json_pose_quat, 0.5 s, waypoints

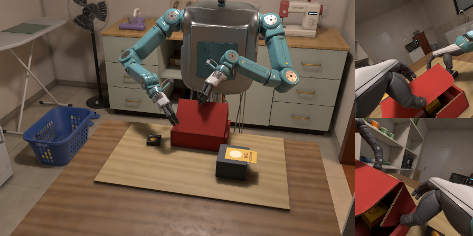R 552 -114 115, 17 57 -80, 90 23 36, 60, tips 17 9 124, 21 84 126, 4 84 125. L 472 -10 182, 29 -31 -91, -94 11 -33, 58, tips 14 -10 124, 21 -83 125, 4 -83 125. Base. Camera 1785 180 834, -85 -20 -49, -23 97 0
{"right": {"position": [0.552, -0.114, 0.115], "rotation": [0.099, -0.544, -0.778, -0.300], "gripper": 0.060, "thumb": [0.017, 0.009, 0.124], "index": [0.021, 0.084, 0.126], "middle": [0.004, 0.084, 0.125]}, "left": {"position": [0.472, -0.010, 0.182], "rotation": [0.009, -0.631, 0.745, -0.217], "gripper": 0.058, "thumb": [0.014, -0.010, 0.124], "index": [0.021, -0.083, 0.125], "middle": [0.004, -0.083, 0.125]}, "base": [0.000, 0.000, 0.000]}

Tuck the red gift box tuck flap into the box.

{"right": {"position": [0.553, -0.112, 0.106], "rotation": [0.097, -0.544, -0.778, -0.299], "thumb": [0.012, 0.009, 0.124], "index": [0.021, 0.085, 0.126], "middle": [0.004, 0.085, 0.125]}, "left": {"position": [0.489, -0.008, 0.135], "rotation": [0.035, -0.622, 0.744, -0.244], "gripper": 0.041, "thumb": [0.016, -0.018, 0.124], "index": [0.021, -0.078, 0.125], "middle": [0.004, -0.081, 0.125]}}
